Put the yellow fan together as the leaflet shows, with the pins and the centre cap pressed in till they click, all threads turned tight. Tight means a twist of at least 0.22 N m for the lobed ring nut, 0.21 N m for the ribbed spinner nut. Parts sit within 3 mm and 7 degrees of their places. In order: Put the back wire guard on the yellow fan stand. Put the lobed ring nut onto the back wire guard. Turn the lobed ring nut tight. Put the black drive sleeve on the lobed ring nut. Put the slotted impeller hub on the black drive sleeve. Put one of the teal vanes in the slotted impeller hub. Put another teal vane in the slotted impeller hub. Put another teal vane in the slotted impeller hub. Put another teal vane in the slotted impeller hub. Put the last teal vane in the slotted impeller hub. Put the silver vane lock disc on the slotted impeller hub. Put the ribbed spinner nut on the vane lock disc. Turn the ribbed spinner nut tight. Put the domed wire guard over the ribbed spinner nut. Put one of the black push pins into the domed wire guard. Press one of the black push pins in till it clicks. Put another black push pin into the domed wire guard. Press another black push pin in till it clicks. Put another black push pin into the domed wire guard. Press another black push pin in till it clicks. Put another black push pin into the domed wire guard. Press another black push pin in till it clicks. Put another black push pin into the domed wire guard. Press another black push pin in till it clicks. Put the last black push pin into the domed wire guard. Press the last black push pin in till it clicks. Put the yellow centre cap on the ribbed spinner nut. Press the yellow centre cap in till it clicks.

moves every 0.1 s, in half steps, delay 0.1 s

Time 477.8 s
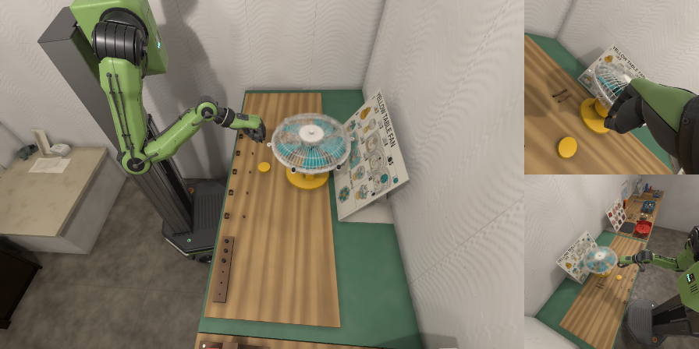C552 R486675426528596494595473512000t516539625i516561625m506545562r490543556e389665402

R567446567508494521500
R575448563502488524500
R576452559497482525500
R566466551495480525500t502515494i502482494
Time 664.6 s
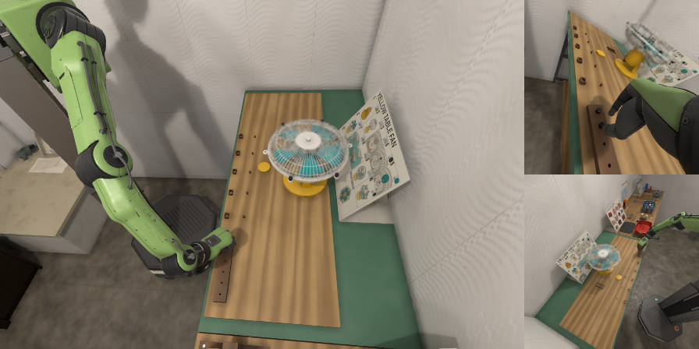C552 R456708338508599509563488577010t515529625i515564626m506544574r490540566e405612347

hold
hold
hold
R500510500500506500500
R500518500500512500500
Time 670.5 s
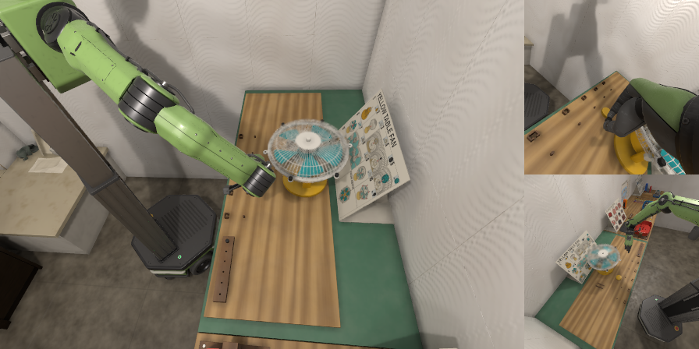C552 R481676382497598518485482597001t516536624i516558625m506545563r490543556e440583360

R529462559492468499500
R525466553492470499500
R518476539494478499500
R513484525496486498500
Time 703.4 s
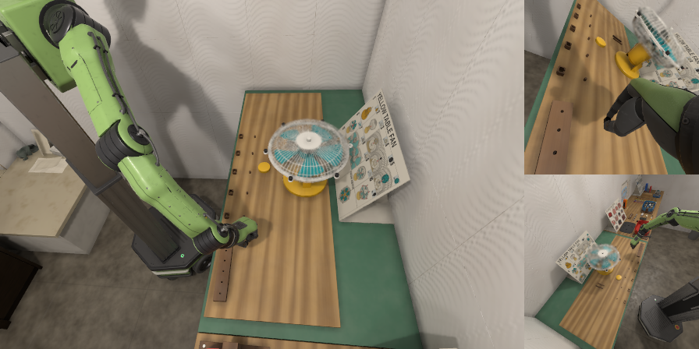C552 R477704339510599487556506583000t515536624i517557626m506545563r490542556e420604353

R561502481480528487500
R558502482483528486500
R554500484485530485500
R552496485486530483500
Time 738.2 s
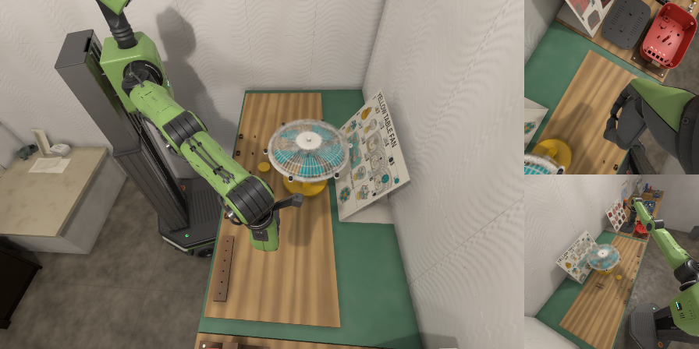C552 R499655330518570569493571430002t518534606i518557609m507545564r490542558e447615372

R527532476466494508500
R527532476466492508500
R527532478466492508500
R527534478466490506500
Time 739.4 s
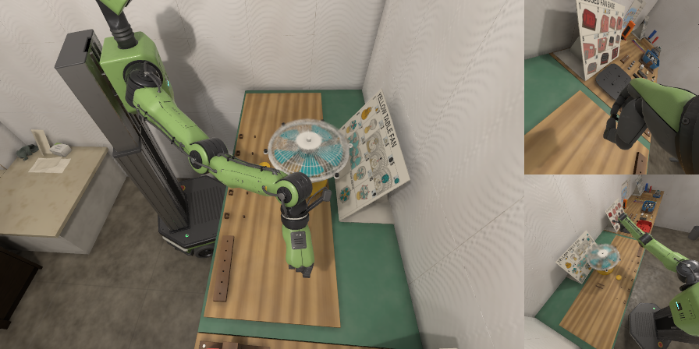C552 R515679313497600501510501401002t518534606i519557608m507545564r490542558e453643378

R517528487470478502500
R515528487472478502500
R515528489474476502500
R513528489474476502500
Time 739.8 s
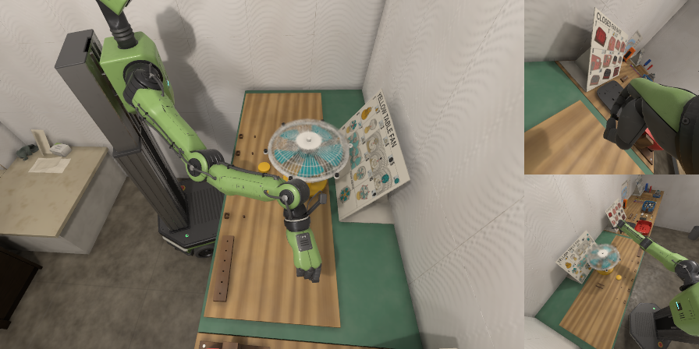C552 R519685309497598479526480405002t518534606i519557608m507545564r490542558e448652377

R513526491476474502500
R512526493478474501500
R510526493478472501500
R508524496478470501500
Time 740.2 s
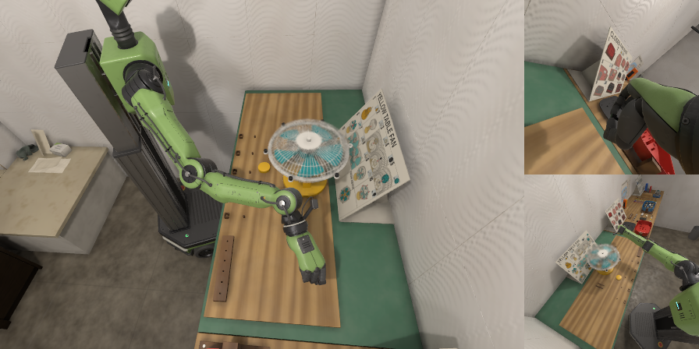C552 R522691307501592462543465417002t518534606i519557608m507545564r490542558e442658375

R506524498480470503500
R504522498482470503500
R504522500482470503500
R502522500484468503500
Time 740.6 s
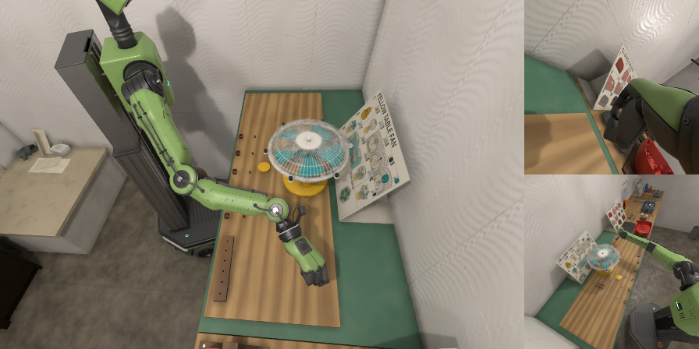C552 R524696305509585449561454435002t518534606i519557608m507545564r490542558e434661371

R500520502484468505500
R496518504486468505500
R496520506488468505500
R494518506490466507500
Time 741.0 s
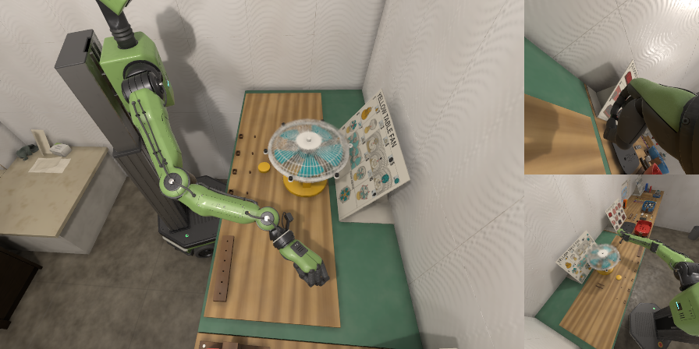C552 R524700306519580443575450457002t518534606i519557608m507545564r490542558e427660367

R492518506490466507500
R489516509493466508500
R487516511493466508500
R487514513495466508500
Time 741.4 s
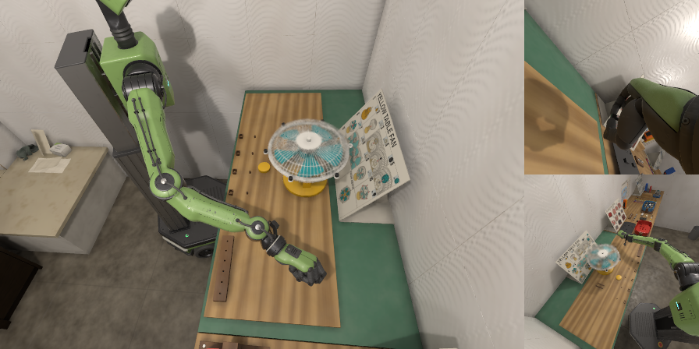C552 R523703307529577443585452478002t518534606i519557608m507545564r490542558e421657363

R483514513497466510500
R481512513497466512500
R479510515499468512500
R477510517501468514500
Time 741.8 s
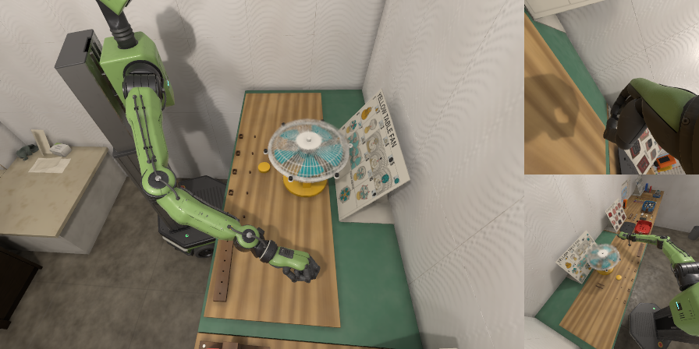C552 R520706310538577449591459505002t518534606i519557608m507545564r490542558e418652360

R475508520501468514500
R473506520503468514500
R471506520503468516500
R469504522505468516500
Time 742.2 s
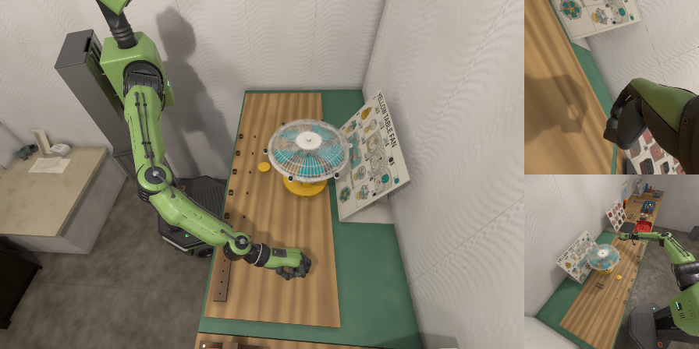C552 R515709314541581459591468527002t518534606i519557608m507545564r490542558e417645358

R467504524505468518500
R465504524507470518500
R464504526507470520500
R460502527507472522500
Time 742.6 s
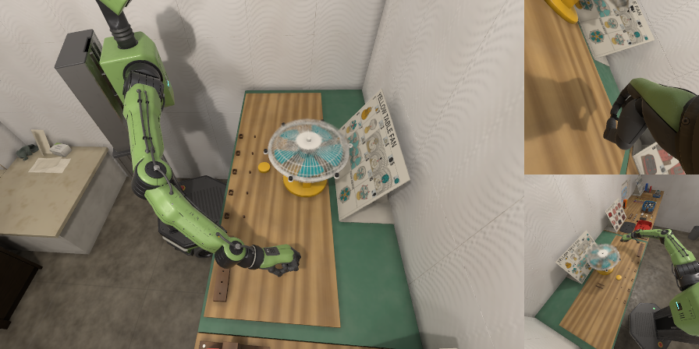C552 R508710319539588471586477547002t518534606i519557608m507545564r490542558e418640358

R460500529509472521500
R458500529509472521500
R456500531509472521500
R456500531510474523500
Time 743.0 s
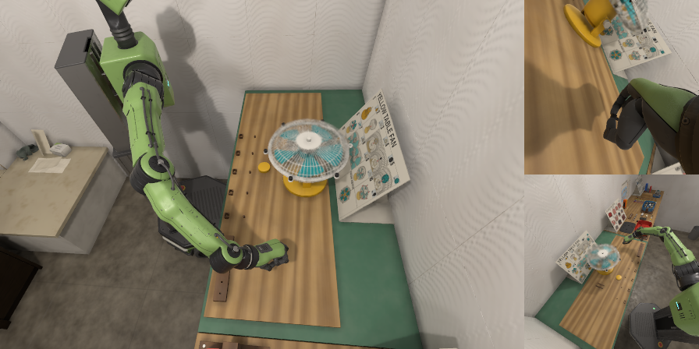C552 R500711325531593483578485561002t518534606i519557608m507545564r490542558e421635358

R454500533511476523500
R452502533511476523500
R448504533512478525500
R448508533512480525500
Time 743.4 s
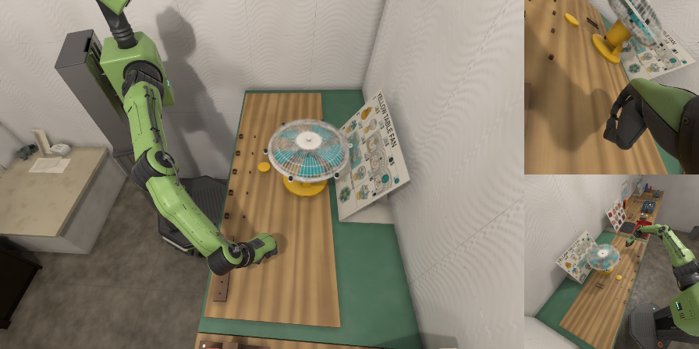C552 R490711332517598495567492574002t518534606i519557608m507545564r490542558e424632359

R448514533511482521500
R456516527509486517500
R469514518507492512500
R485508511
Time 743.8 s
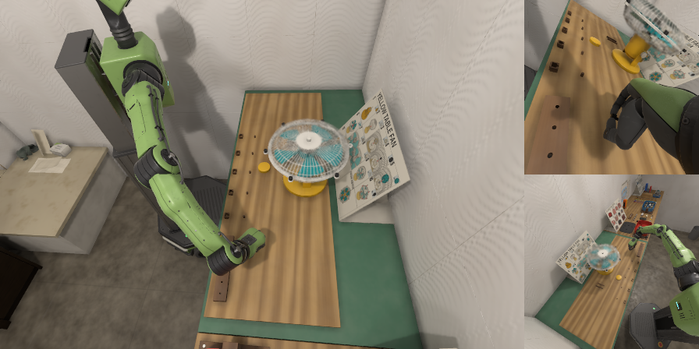C552 R477714339499600505556496583002t518534606i519557608m507545564r490542558e426631359

R494504504
Rt500503498i500497499
hold
hold
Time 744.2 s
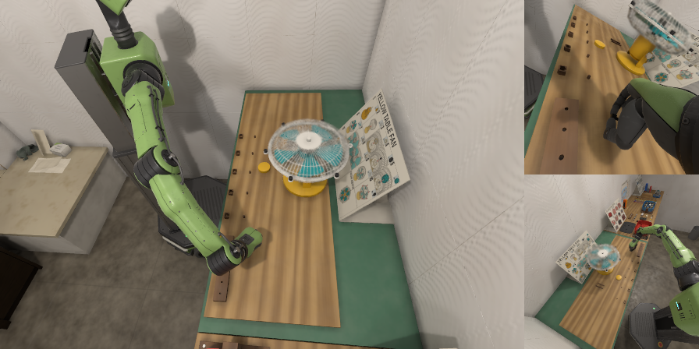C552 R475716340497600506555496584002t518534606i519557608m507545564r490542558e425631359

R500502500498496498500
R500508500494490494500
R500516502491486491500
R500522502489482489500
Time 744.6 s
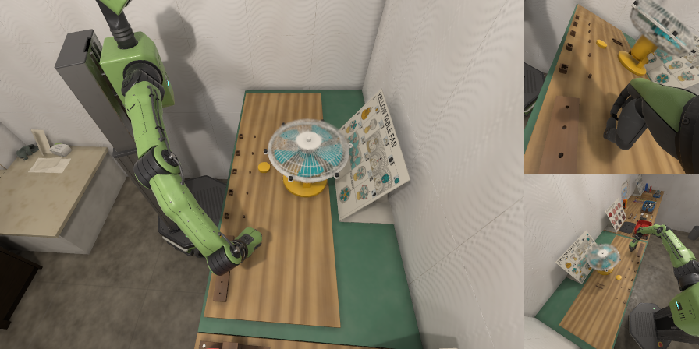C552 R475716340499600504552497586002t518534606i518557608m507545564r490542558e426631359

R500520500489484489500
R500516500491488491500
R500514500496496494500
R500512502498502498500
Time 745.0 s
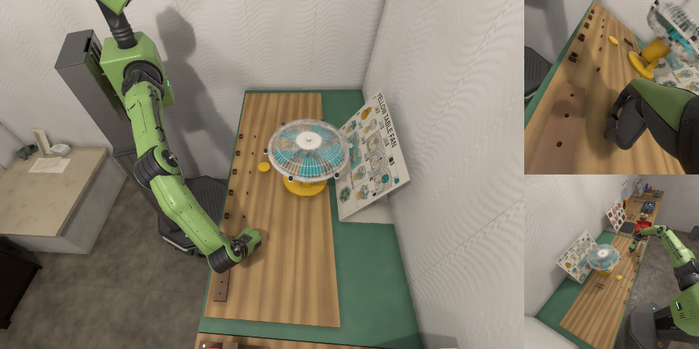C552 R476720340507600497542500591002t518534606i518557608m507545564r490542558e425631359

R500510500498506500500
R500506500500506500500
R500504500
R500502500500502500500
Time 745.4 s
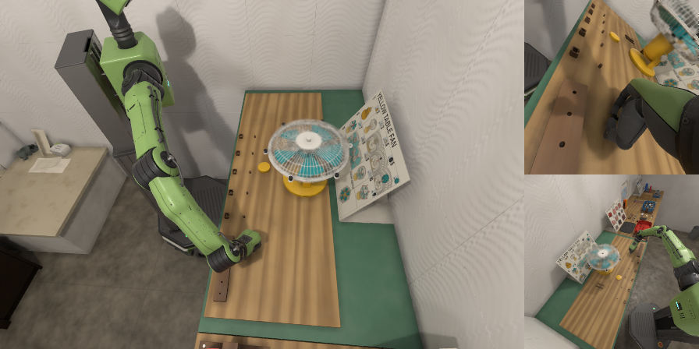C552 R476723340507600496544501590002t518534606i518557608m507545564r490542558e424632359

hold
hold
Rt500501499i500498499
Rt500501500i500500501
Rt500498500i500502500
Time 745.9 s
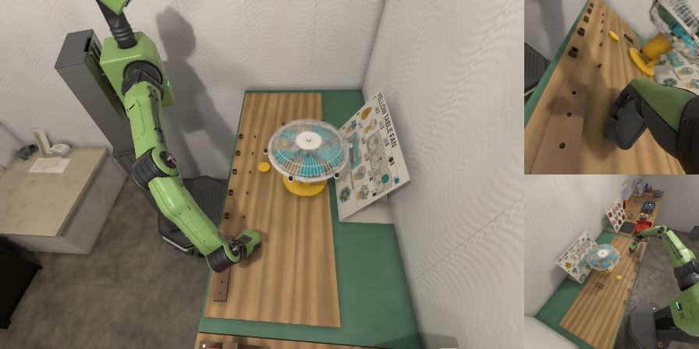C552 R476723340507600496545500589002t518534606i518557608m507545564r490542558e424632359

Rt500497501i500503500
Rt500496500i499504500
Rt500494500i499507500m500499502r500499502
Rt500497500i499508501m500499505r500499505
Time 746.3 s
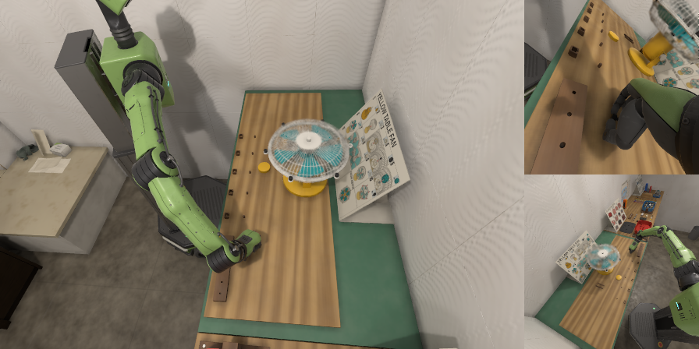C552 R476723340507600496545500589006t518531606i518559607m507545564r490542558e424632359

Rt500499500i499507500m500499507r500499506
Ri499505500m500500506r500499506
R502500500i499503501m500500505
hold
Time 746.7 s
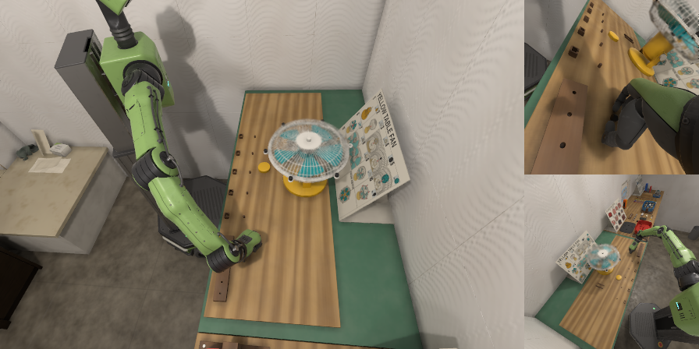C552 R476723340507600496545500589012t518528606i517567607m507543571r490541564e424632359

Rr500500501
Ri500500501
hold
Ri500499501
R500498500
R500488500i500499501e498488500
R500472500i500499500e498472500
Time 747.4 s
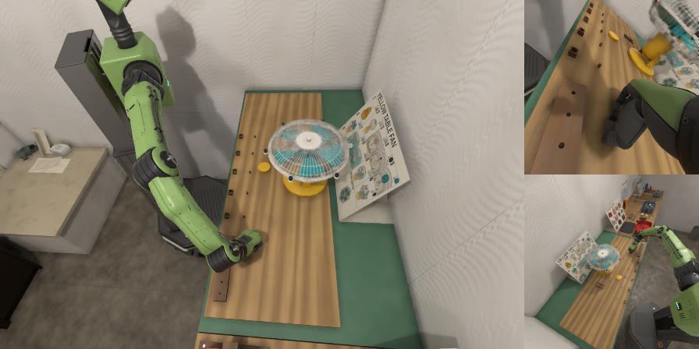C552 R476722340507600496545500589012t518529606i517567608m507543574r490540566e424632359

R500456502i500499499e500460500
R498446502i500499499e500454500
R498442502e502454500
R498450502e500454500
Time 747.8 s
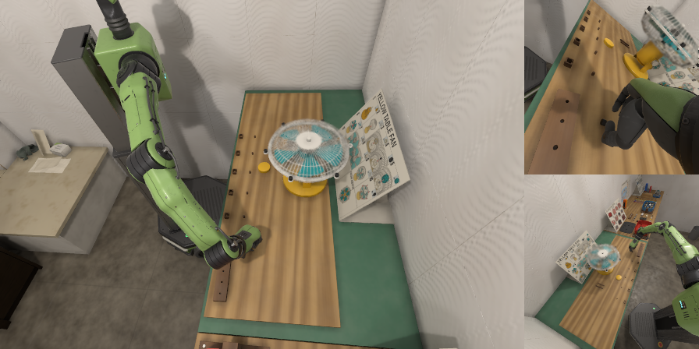C552 R476714340507600496545500589011t518529606i517566608m507543574r490540566e424624359

R498454502e500456500
R498454502e500456500
R498452502e500456500
R498452502e500456500
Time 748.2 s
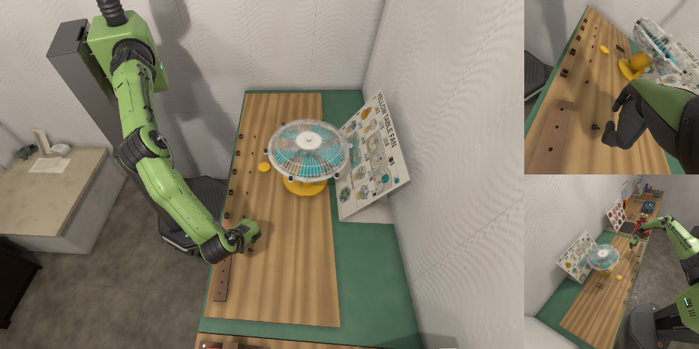C552 R476703340507600497545500589011t518529606i517566608m507543574r490540566e424614359

R498452502e500456500
R498454502e500456500
R498462502e498458498
R498476502e496468498
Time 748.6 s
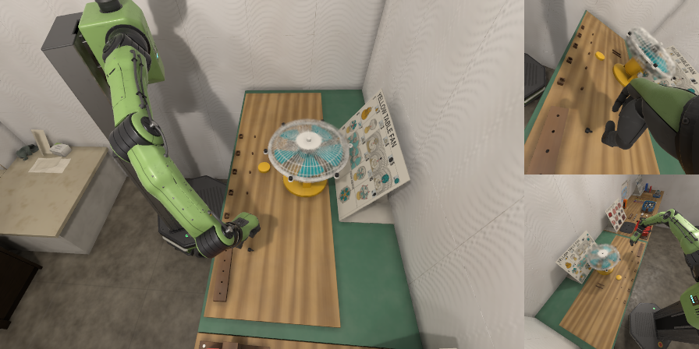C552 R476694340507600497545500589011t518529606i517566608m507543574r490540566e424604359

hold
hold
R502500500
hold
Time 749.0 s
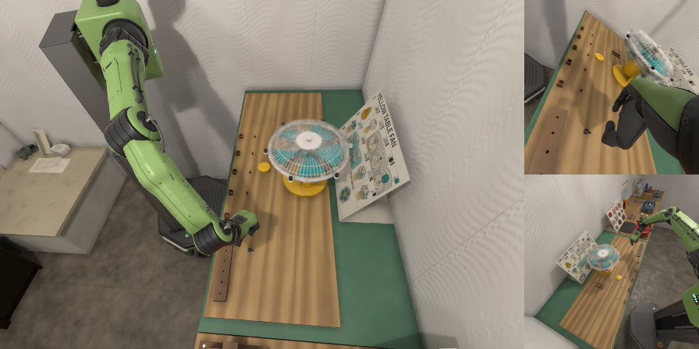C552 R476691340507600496545500589011t518529606i517566608m507543574r490540566e424600359

hold
Ri500500501
Rt501496506i499505508
Rt500484515i497519516
Rt500470517i498533515
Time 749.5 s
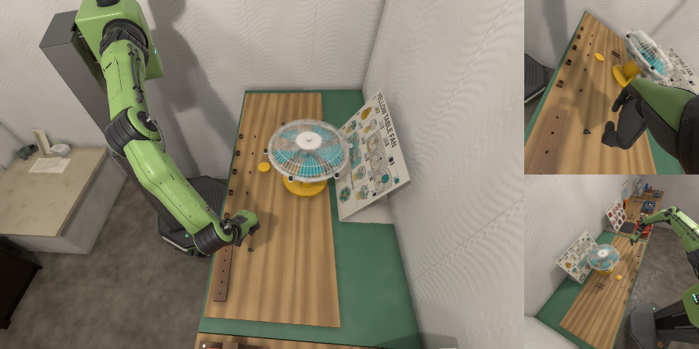C552 R476691340507600496545500589012t518528607i517567610m507543574r490540566e424600359

Rt499467511i499533507
Rt499474503i501520500
Rt498487499i501508498
Rt498495499
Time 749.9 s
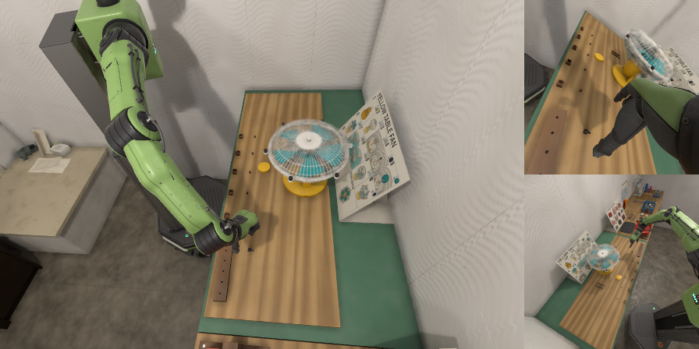C552 R476691340507600496545500589068t517491624i515604624m507543574r490540566e424600359

Ri500501500
hold
hold
hold
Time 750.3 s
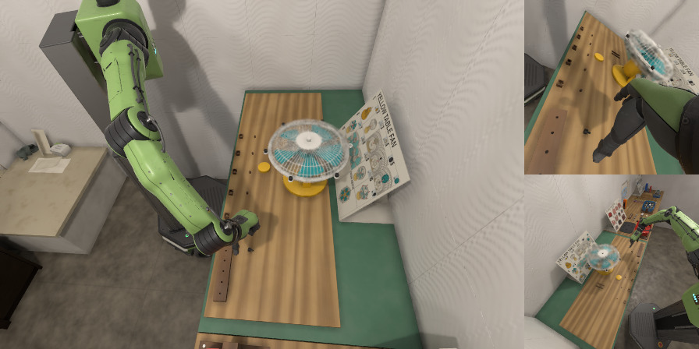C552 R476691340507600496545500589072t515488623i515606624m507543574r490540566e424600359

R498504500500498494500t500505501i500495501
R496510500499496488500t500511501i500489501
R494516498499494480500t500512501i500489501
R494520500496490474500t500513500i500486500
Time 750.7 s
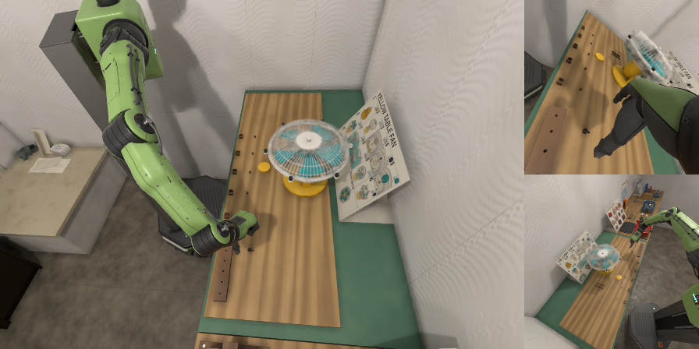C552 R476692340513599496543498590060t516496624i515597625m507543574r490540566e422601358

R494522500496488472500t499512500i499486500
R494524500494488470500t499512500i499487500
R494526500492490468500t500513500i500487500
R492528501492490468500t500511500i500488500
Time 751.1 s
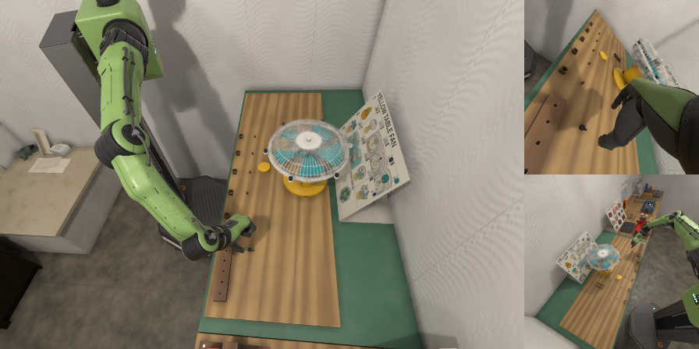C552 R475697340534594495534493594037t515510624i515581625m507543574r490540566e415607357

R492528501490490469500t500510500i500488500
R494528500488492471500t500509500i500489500
R494528500486492471500t500509500i500495500
R494530502486492473500t500505500
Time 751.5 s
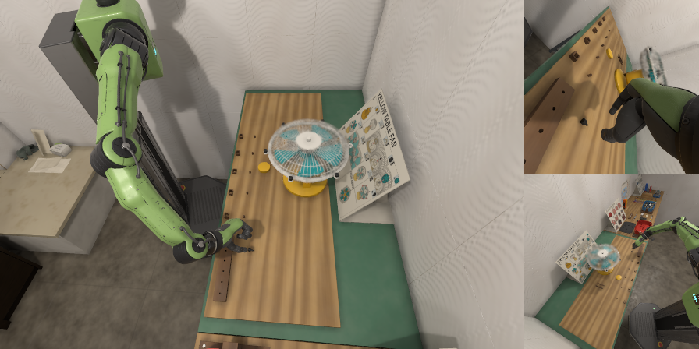C552 R475703340555583491526493596018t515522625i515567625m507543574r490540566e407615357

R496528502487496477500t501511497i502488497m499500499r500500499
R496526502489498481500t500502500i500498500m499500501r500500501
R498522500491500487500t501511497i502490497m499500500r500500499
R498518500494504492500t503524491i504479491m500500497r500500497
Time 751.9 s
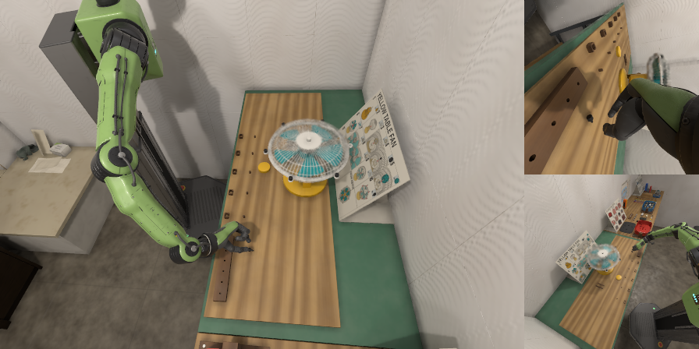C552 R474708340567573487522497597006t515531623i516560624m506543573r490540565e402623358

R500516502496506496500t500502500i500498500m501500500r501500500
R500516502498506498500t500507498i499493498m500500498r500500499
R498516502498508498500t499488504i495513504m500500502r500500502
R500516502498508498500i497511503m500500502
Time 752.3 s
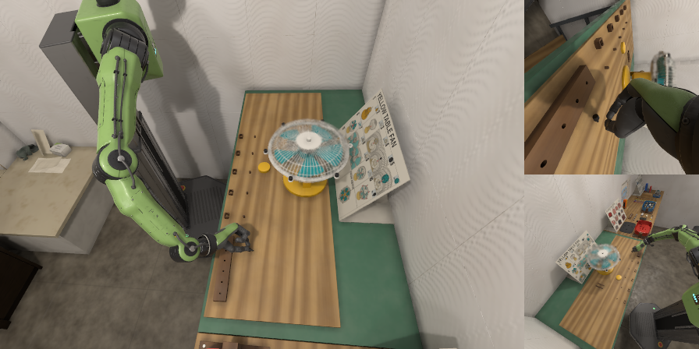C552 R474712340569570482526499597000t516540621i518552622m506543572r490540565e400626359

R500512502500506500500t499490503
R500510500500504500500
R500506500500502500500
hold
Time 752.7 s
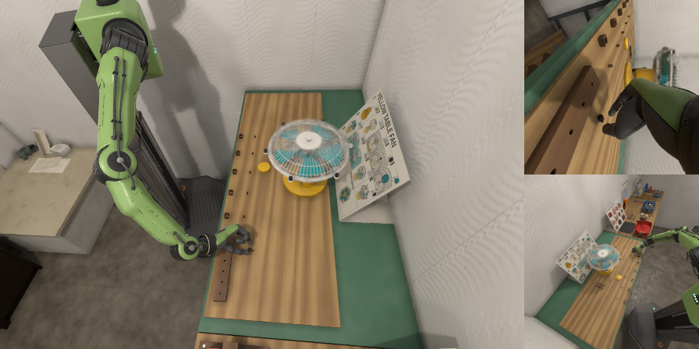C552 R474715340569569478531500595009t515529625i516564626m506543575r490540566e398629360

hold
hold
R502506500502504502500
R502512502502506502500
R500514502500508500500
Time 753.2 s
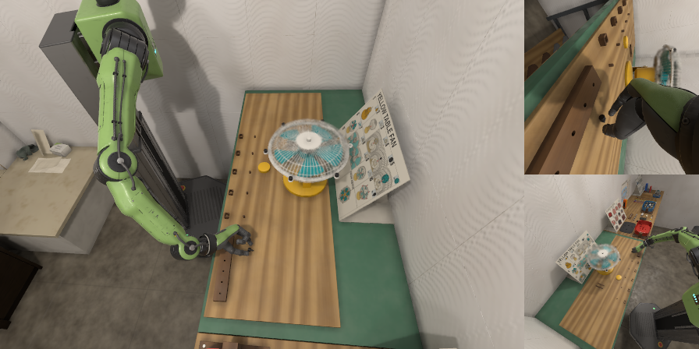C552 R474716340568570477533500595010t515529625i516564626m506543575r490540566e398629361

R500512502
R500510502500506500500
R500508502500506500500
hold
